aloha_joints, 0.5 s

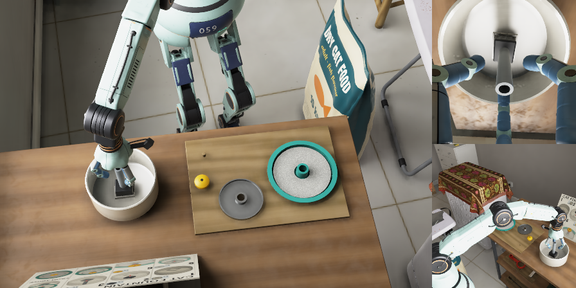R joints 40 55 55 5 64 -2, 494 -429 117, 0 -1 -100, 77 -64 0, 54, tips 0 -35 147, 30 18 146, -30 17 146. Torso joints 269. Base. Camera 1322 -460 1622, -47 17 -87, 37 93 -1
[0.696, 0.952, 0.952, 0.094, 1.125, -0.042, 0.38, 0.000, -0.035, 0.147, 0.030, 0.018, 0.146, -0.030, 0.017, 0.146, 0.269, 0.000, 0.000, 0.000]

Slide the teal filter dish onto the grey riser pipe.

[0.658, 0.776, 1.126, 0.118, 1.061, -0.015, 0.39, 0.000, -0.035, 0.146, 0.031, 0.019, 0.146, -0.030, 0.018, 0.147, 0.269, 0.000, 0.000, 0.000]
